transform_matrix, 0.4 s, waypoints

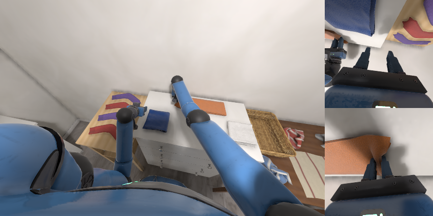R 717 -2 405, 18 -17 -97, 3 99 -17, 19. L 511 238 500, 75 0 -67, -1 100 0, 48. Base. Head 11 52. Camera 103 15 1059, 61 12 -78, 20 -98 0
right matrix: -0.984 0.026 0.177 0.717 -0.004 0.986 -0.169 -0.002 -0.179 -0.167 -0.970 0.405; gripper: 0.019
left matrix: -0.665 -0.005 0.747 0.511 -0.006 1.000 0.002 0.238 -0.747 -0.003 -0.665 0.500; gripper: 0.048
base: 0.000 0.000 0.000
head: 0.200 0.900

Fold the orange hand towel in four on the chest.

right matrix: -0.984 0.034 0.175 0.718 -0.001 0.981 -0.195 -0.007 -0.179 -0.192 -0.965 0.401; gripper: 0.011
left matrix: -0.666 -0.005 0.746 0.512 -0.006 1.000 0.002 0.238 -0.746 -0.003 -0.666 0.500
